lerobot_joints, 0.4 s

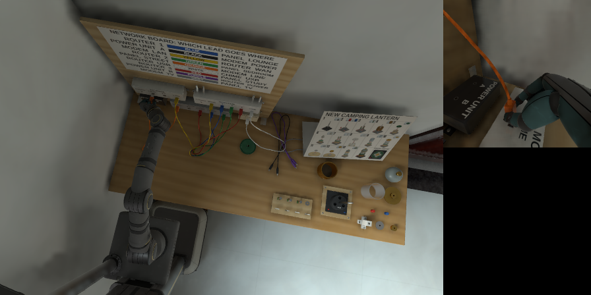R joints -5 44 -6 63 -114 -43 35, 709 123 200, 77 0 -64, 0 100 0, 3, tips 13 29 104, 13 52 105, 6 37 53. Torso joints 505. Base. Camera 324 -268 1356, 19 2 -98, 18 -98 1
{"j1.pos": -5.1, "j2.pos": 44.5, "j3.pos": -5.6, "j4.pos": 62.5, "j5.pos": -113.6, "j6.pos": -42.8, "j7.pos": 35.4, "grip.pos": 4, "thumb_x.pos": 13.1, "thumb_y.pos": 29.1, "thumb_z.pos": 104.1, "index_x.pos": 13.2, "index_y.pos": 51.7, "index_z.pos": 105.1, "middle_x.pos": 5.6, "middle_y.pos": 37.4, "middle_z.pos": 52.8, "t1.pos": 504.8, "forward.pos": 0.0, "left.pos": 0.0, "turn_left.pos": 0.0}

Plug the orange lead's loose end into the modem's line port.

{"j1.pos": -5.2, "j2.pos": 46.6, "j3.pos": -6.3, "j4.pos": 58.9, "j5.pos": -114.4, "j6.pos": -43.9, "j7.pos": 37.3, "grip.pos": 0, "thumb_x.pos": 15.4, "thumb_y.pos": 47.3, "thumb_z.pos": 97.0, "index_x.pos": 16.2, "index_y.pos": 32.3, "index_z.pos": 97.1, "middle_x.pos": 5.6, "middle_y.pos": 37.5, "middle_z.pos": 52.7, "t1.pos": 504.8, "forward.pos": 0.0, "left.pos": 0.2, "turn_left.pos": 0.0}
